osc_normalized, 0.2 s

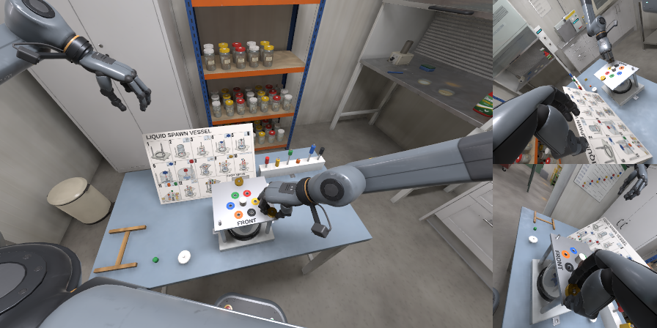R 373 -18 198, 1 5 -100, 31 95 5, 20, tips 16 28 123, 25 63 125, 6 65 125, -14 42 57. L 523 422 411, 0 -1 -100, -33 94 0, 40, tips 16 -18 123, 26 -75 125, 6 -75 125, -13 -40 67. Base. Head 10 48. Camera 127 15 671, 66 12 -74, 18 -98 0

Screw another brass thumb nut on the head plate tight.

[0.000, 0.000, 0.000, 0.001, 0.000, 0.033, 0.56, -0.008, -0.082, 0.023, 0.003, 0.046, 0.013, 0.000, 0.050, 0.016, -0.001, -0.007, 0.000, 0.000, 0.000, 0.000, 0.000, 0.000, 0.000, 0.16, 0.000, 0.000, 0.000, 0.000, 0.000, 0.000, 0.000, 0.000, 0.000, 0.000, 0.000, 0.000, 0.000, 0.000, 0.000, 0.000, 0.000]
